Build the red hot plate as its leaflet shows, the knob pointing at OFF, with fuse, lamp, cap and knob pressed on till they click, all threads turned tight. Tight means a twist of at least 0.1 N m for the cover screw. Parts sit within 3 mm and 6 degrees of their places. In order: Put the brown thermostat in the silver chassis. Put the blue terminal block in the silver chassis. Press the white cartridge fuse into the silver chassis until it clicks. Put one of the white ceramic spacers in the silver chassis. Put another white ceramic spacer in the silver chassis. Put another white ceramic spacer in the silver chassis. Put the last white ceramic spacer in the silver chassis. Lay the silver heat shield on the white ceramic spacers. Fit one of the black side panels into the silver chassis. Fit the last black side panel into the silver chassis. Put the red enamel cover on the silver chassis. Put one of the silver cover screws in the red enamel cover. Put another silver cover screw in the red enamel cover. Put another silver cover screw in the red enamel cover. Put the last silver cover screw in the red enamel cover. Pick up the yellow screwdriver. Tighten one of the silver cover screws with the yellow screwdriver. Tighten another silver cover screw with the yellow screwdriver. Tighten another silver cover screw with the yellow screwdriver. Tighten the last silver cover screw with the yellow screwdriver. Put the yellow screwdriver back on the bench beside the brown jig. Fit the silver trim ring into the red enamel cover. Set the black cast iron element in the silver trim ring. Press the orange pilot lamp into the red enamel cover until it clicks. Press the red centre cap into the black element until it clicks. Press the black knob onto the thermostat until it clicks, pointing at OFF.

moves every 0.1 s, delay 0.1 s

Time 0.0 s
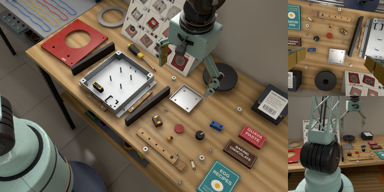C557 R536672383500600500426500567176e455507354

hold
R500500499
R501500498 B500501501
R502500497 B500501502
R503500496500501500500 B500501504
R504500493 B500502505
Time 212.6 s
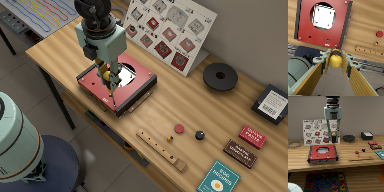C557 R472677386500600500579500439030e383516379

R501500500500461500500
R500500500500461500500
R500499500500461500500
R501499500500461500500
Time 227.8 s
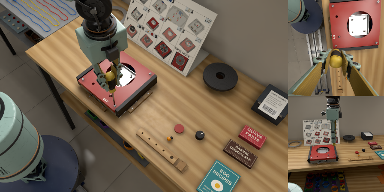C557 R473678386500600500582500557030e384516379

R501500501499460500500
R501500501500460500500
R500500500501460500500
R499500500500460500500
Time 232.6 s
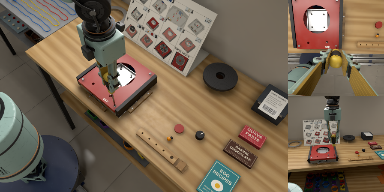C557 R472680386500600500559500420030e384516380

hold
R500502500
hold
hold
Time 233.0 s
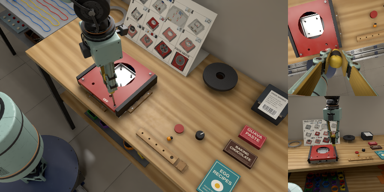C557 R472680386501600500544500410030e384516380

R499499500500502500500
R499496500500499500500
R500495500500484500500
R501496499500468500500
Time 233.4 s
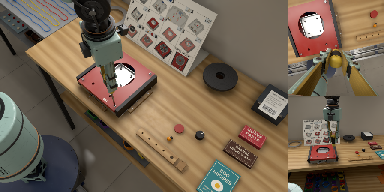C557 R472679386500600500545500411030e384516380

R501499499500461500500
R501500500500460500500
R500500500500460500500
R500500500499461500500
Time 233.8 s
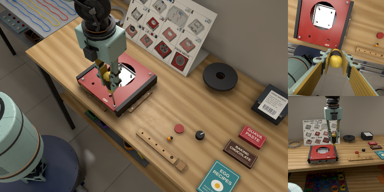C557 R472678386500600500585500447030e383516379

R501500499500460500500
R501500500500460500500
R501500500500460500500
R500500501500460500500
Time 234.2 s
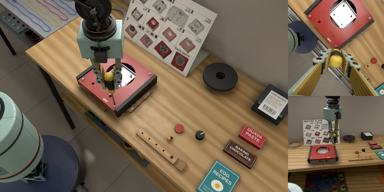C557 R473678385500600500600500498030e384516379

R501500500500460500500
R501499500500460500500
R500499500500460500500
R500500500500460500500
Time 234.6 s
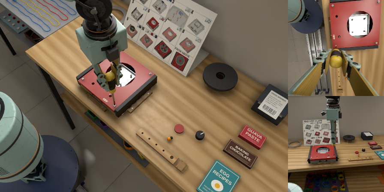C557 R473678386500600500577500563030e384516379

R500500500500460500500
R500500501500460500500
R500500501500460500500
R501500501500460500500
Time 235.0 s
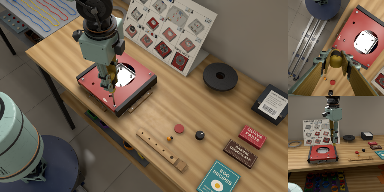C557 R473678386500600500526500597030e384516380

R500500501500460500500
R500500500500463500500
R500503500500477500500
R500506500500495500500
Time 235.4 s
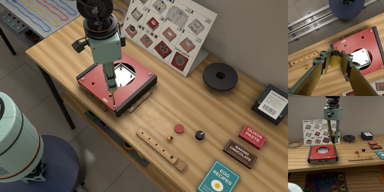C557 R473678386500600500467500594030e384516380

R500505500500512500500
R499503500500524500500
R500503500500530500500
R500503500500528500500
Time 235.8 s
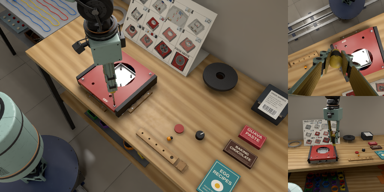C557 R473679386500600500478500598030e385517380

R500503500500517500500
hold
hold
R500503499500516500500
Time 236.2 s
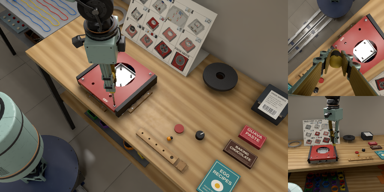C557 R473679386500600500504500600030e385517380

R500502499500532500500
R499502499500538500500
R499502500500534500500
R500502500500521500500
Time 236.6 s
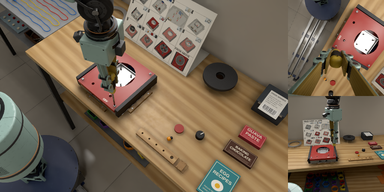C557 R473679386500600500541500591030e385517380

R500502500500508500500
hold
hold
R500502500500516500500
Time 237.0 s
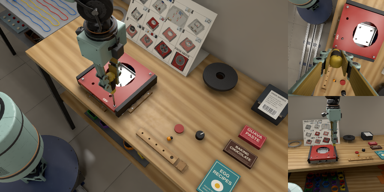C557 R473679386500600500557500582030e385517380

R500502500500532500500
R500502500500537500500
R499502499500534500500
R500501499500521500500
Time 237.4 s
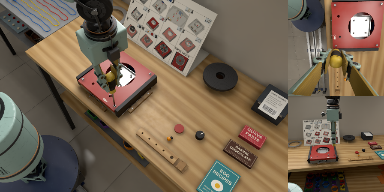C557 R473679386500600500579500562030e385517380

hold
R500501500500502500500
hold
R500501500500504500500
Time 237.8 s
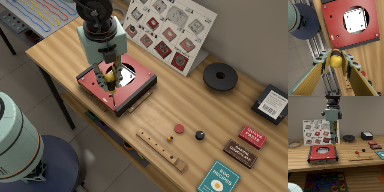C557 R473680385500600500591500540030e385517379

R500502500500517500500
R500502500500530500500
R499502500500537500500
R499502500500536500500
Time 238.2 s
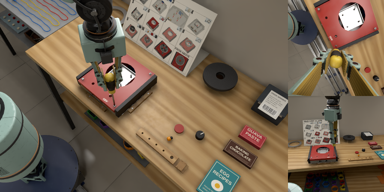C557 R473680385500600500597500525030e385517380

R500502500500523500500
R500502500
R500502500500504500500
hold
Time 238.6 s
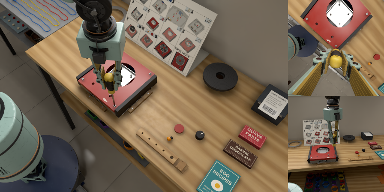C557 R473680386500600500599500487030e385517380

hold
R501502500500498500500
R500501500500493500500
R500500500
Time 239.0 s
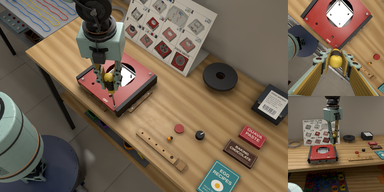C557 R472680385500600500599500488030e385517380

R500497500500498500500
R500493500
R500490500
R500493500
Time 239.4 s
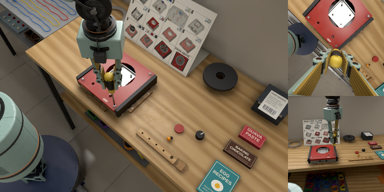C557 R472679385500600500600500493030e384516379

hold
hold
hold
R498496502500491500500
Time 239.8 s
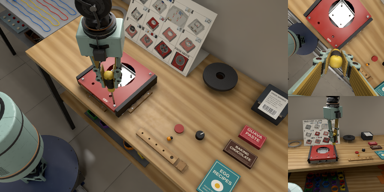C557 R472677385500600500600500493030e382516379

R496493504500481500500
R492494507500471500500
R490498509500464500500
R490500510500460500500
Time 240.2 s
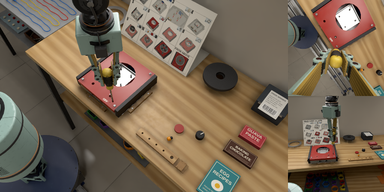C557 R471675387500600500598500520030e379515380

R490500509501459501500
R490500509501459501500
R489500509501458501500
R489499510501458500500
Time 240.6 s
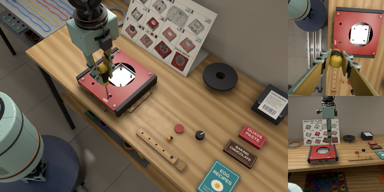C557 R466675391500600500568500574030e376514381

R490499510500459500500
R489500510500459501500
R489500510500458501500
R489500509501457501500
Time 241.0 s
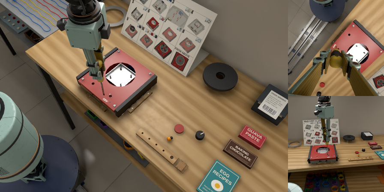C557 R462675396500600499510501599030e372514382

R489499509501457500500
R490500510501457500500
R489500510501457501500
R489500510500457501500
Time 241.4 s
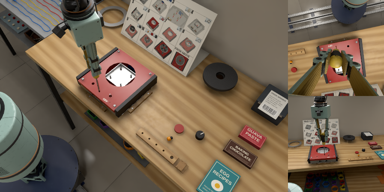C557 R457674400501600500446501584030e369513382

R489499510500457501500
R489499510501457500500
R490500510501457501500
R489500509501457501500
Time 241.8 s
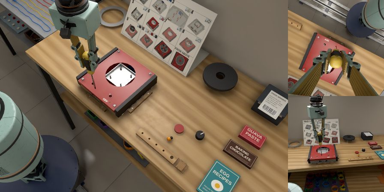C557 R452675405500600499405501533030e365513383

R489500510501456501500
R488500510501457500500
R489500510501457500500
R489500510500457501500
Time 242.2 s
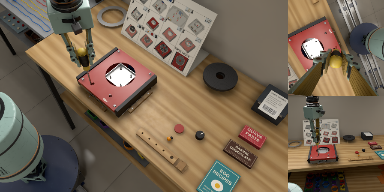C557 R447675409500600500406500467030e362512383

R489499510501457501500
R489500510501456501500
R489500509501456501500
R489500510501457501500
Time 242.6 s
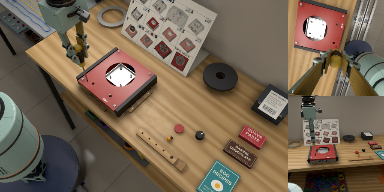C557 R442675414500600499447500415030e359512384

R489499510501458500500
R490501509501463500500
R493505506501474501500
R497506503501485501500
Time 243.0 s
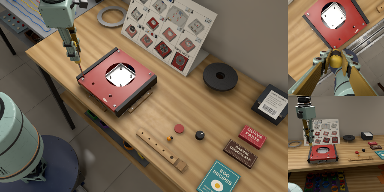C557 R438675418501600499507499400030e356511383

R499504501
R500501500500499500500
hold
hold
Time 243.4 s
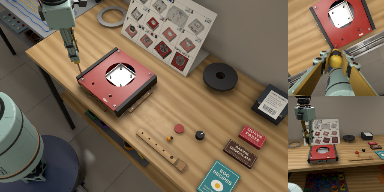C557 R437677419500600500521500402030e358512384

R499501500
R498502500
R498502500
R499502500
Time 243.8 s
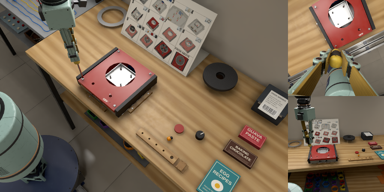C557 R437677419500600500521500402030e358512384

R500502500
R500503500
R500503500500504500500
R500503500500510500500
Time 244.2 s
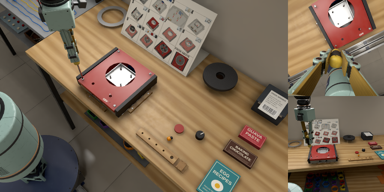C557 R436678419500600500521500402030e359512385

R500503500500522500500
R500503500500534500500
R500503500500539500500
R500503500499540500500
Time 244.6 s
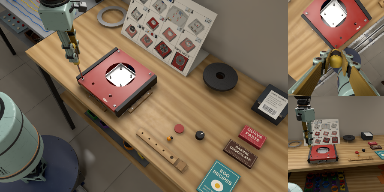C557 R436678419500600500489500401030e359512384

R501502501499540500500
R501503500499540500500
R500503500500540500500
R500503500500541500500
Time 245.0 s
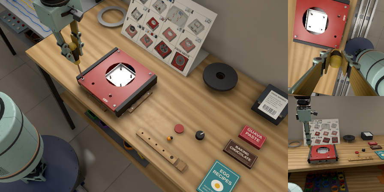C557 R437678419500600500434500425030e359512385

R500503500500540500500
R501502500499540500500
R501502500500540500500
R501502500500540500500
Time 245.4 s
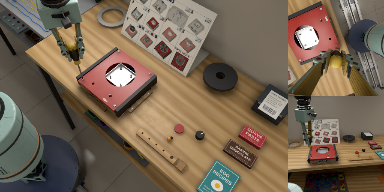C557 R437679419500600500403500477030e359512385

R501502500500540500500
R501502500500541500500
R500502499500540500500
R501502499500540500500
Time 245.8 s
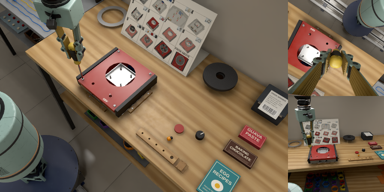C557 R437679419500600500405500531030e360512385

R501502500499540500500
R501502500499540500500
R500502499500540500500
R500502498500540500500
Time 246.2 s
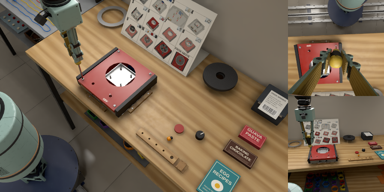C557 R437679419500600500440500580030e360512385

R500502499500540500500
R500502499499541500500
R500502499500540500500
R500502499500540500500
